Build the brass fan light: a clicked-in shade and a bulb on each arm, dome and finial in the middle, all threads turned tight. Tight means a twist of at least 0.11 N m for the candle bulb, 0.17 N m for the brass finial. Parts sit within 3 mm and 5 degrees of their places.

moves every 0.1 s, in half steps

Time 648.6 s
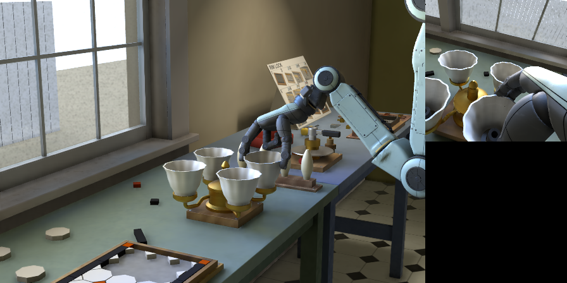C514 R532606651477591465416499554091t519501649i531614650m508608650r487551567e624604609

R502508504492500504500
R506510509490500508500
R504518508492500504500
R503524502t505549495
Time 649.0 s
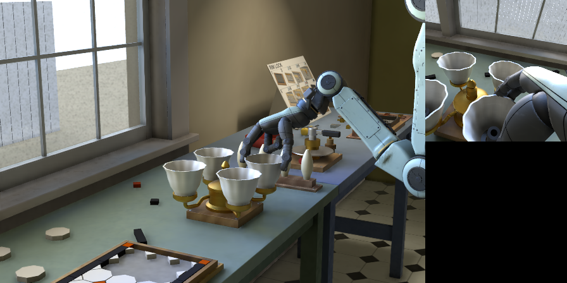C514 R533608652473588460416499554091t521501649i532614650m509607649r487551567e625604607

R501532498
R499540497t501552494i497471500m498478497
R499544497
R498548496
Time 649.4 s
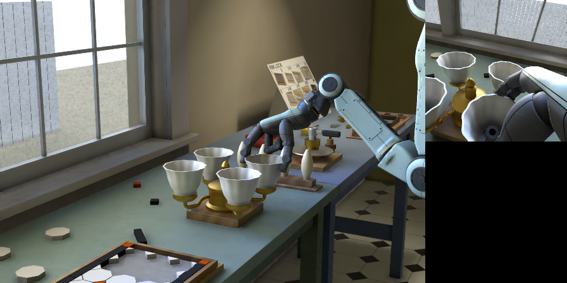C514 R533609653472589463416495553089t523502649i532614649m509606649r486551567e626604606

hold
R498544496
R498530496
R498516496
